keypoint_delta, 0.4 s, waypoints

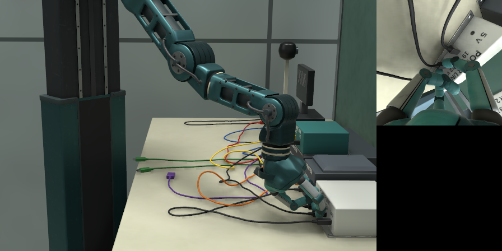R 277 452 1096, 62 79 -1, 79 -62 2, 23, tips 0 29 104, 14 8 148, -13 7 148. Base. Camera 480, 0 23 97, 100 -1 0

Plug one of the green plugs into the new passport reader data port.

R501499500490508500510493500t500500502i506503504m493505504
